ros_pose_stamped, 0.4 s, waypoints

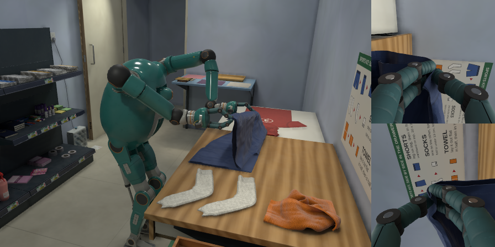R 588 -405 1090, 100 -1 8, 8 11 -99, 0, tips 0 -5 145, 12 3 147, -12 6 147. L 653 52 998, 100 1 -4, 4 0 100, 0, tips 0 4 145, 12 -5 147, -12 -6 148. Base. Camera 739 -1594 1476, -26 91 -33, 96 28 3
right_pose: {position: {x: 0.5875, y: -0.4048, z: 1.0897}, orientation: {x: -0.450, y: 0.507, z: -0.492, w: 0.546}}
right_gripper: {position: 0.0000}
right_thumb: {thumb_x: 0.0000, thumb_y: -0.0052, thumb_z: 0.1452}
right_index: {index_x: 0.0115, index_y: 0.0026, index_z: 0.1472}
right_middle: {middle_x: -0.0115, middle_y: 0.0062, middle_z: 0.1470}
left_pose: {position: {x: 0.6528, y: 0.0517, z: 0.9981}, orientation: {x: 0.507, y: 0.512, z: 0.495, w: 0.486}}
left_gripper: {position: 0.0000}
left_thumb: {thumb_x: 0.0000, thumb_y: 0.0041, thumb_z: 0.1455}
left_index: {index_x: 0.0115, index_y: -0.0050, index_z: 0.1469}
left_middle: {middle_x: -0.0115, middle_y: -0.0064, middle_z: 0.1479}
base: {forward: 0.0000, left: 0.0000, turn_left: 0.000}

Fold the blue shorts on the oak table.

right_pose: {position: {x: 0.6067, y: -0.4049, z: 1.1064}, orientation: {x: -0.453, y: 0.511, z: -0.489, w: 0.543}}
right_gripper: {position: 0.0001}
right_thumb: {thumb_x: 0.0000, thumb_y: 0.0198, thumb_z: 0.1296}
right_index: {index_x: 0.0115, index_y: -0.0190, index_z: 0.1349}
right_middle: {middle_x: -0.0115, middle_y: -0.0144, middle_z: 0.1355}
left_pose: {position: {x: 0.6570, y: 0.0514, z: 1.0020}, orientation: {x: 0.507, y: 0.511, z: 0.496, w: 0.485}}
left_thumb: {thumb_x: 0.0000, thumb_y: -0.0214, thumb_z: 0.1289}
left_index: {index_x: 0.0115, index_y: 0.0157, index_z: 0.1356}
left_middle: {middle_x: -0.0115, middle_y: 0.0167, middle_z: 0.1351}
base: {forward: 0.0001, left: -0.0001, turn_left: 0.000}
